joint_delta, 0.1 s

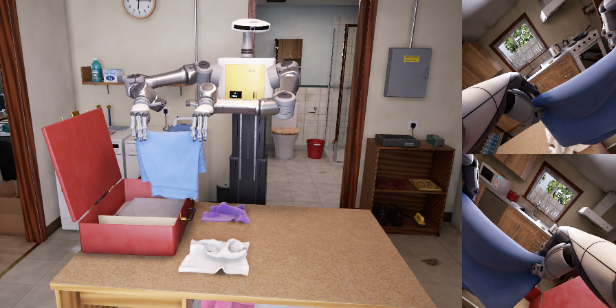R joints 55 65 -61 100 37 -39 54, 784 -304 409, 33 9 -94, 91 22 34, 4, tips 16 37 135, 25 55 136, 10 58 137, -11 53 132. L joints 71 15 -70 86 14 -89 88, 746 -88 409, 34 4 -94, -93 -10 -34, 1, tips 18 -47 131, 28 -65 136, 5 -64 135, -11 -57 131. Torso joints 933. Base. Camera 2088 299 729, -95 -18 -27, -19 98 1

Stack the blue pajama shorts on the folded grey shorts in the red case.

R501500500502499497501496t507548474i494474486m495484491r500499499 L499502501504500499500499t504467481i493525489m500514493r500500500 B506460493
